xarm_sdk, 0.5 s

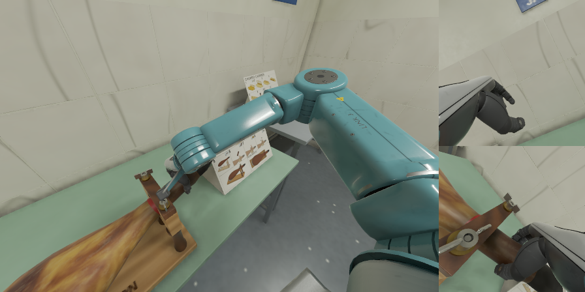R 465 -85 242, 2 -12 -99, 97 26 -1, 48, tips 21 16 124, 23 78 126, 5 78 126. L 567 379 387, 62 -12 -77, -75 -36 -55, 22, tips 15 -21 124, 15 -73 126, 7 -44 74. Base. Head -28 37. Camera 145 -40 616, 70 -38 -60, -48 -88 0
right.set_servo_cartesian([464.6, -85.3, 242.2, -179.5, 7.0, 104.9])
right.set_gripper_position(422)
right.move_thumb(21.3, 15.6, 124.5)
right.move_index(23.1, 78.3, 125.8)
right.move_middle(4.7, 78.4, 125.8)
left.set_servo_cartesian([566.7, 379.4, 387.1, -144.3, -18.4, -77.4])
left.set_gripper_position(193)
left.move_thumb(15.0, -21.5, 124.2)
left.move_index(14.9, -72.5, 125.7)
left.move_middle(6.5, -43.9, 74.2)
base.move(0.0, 0.0, 0.0)
head.move(-28.5, 37.2)

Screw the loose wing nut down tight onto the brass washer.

right.set_servo_cartesian([465.1, -79.8, 249.9, -179.9, 7.1, 104.2])
right.set_gripper_position(552)
right.move_thumb(18.9, 5.2, 124.6)
right.move_index(23.2, 87.9, 125.9)
right.move_middle(4.6, 88.2, 125.8)
left.set_servo_cartesian([567.0, 378.5, 387.3, -144.3, -18.4, -77.4])
left.set_gripper_position(190)
left.move_thumb(14.9, -21.5, 124.2)
left.move_index(14.4, -72.5, 125.7)
left.move_middle(6.5, -44.0, 74.4)
base.move(0.0, -0.1, 0.0)
